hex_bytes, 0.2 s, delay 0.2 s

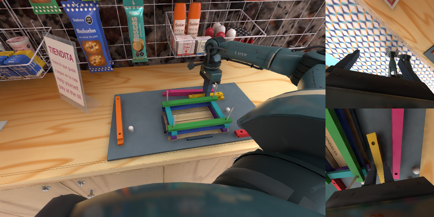R 203 422 511, 2 99 -15, -15 15 98, 19. L -566 139 11, 0 100 0, 83 0 56, 110. Base. Head -34 46. Camera 475, 0 71 70, 100 0 0

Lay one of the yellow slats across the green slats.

8BF71557B7F883E98FFFF800800800800800800000800800800800800
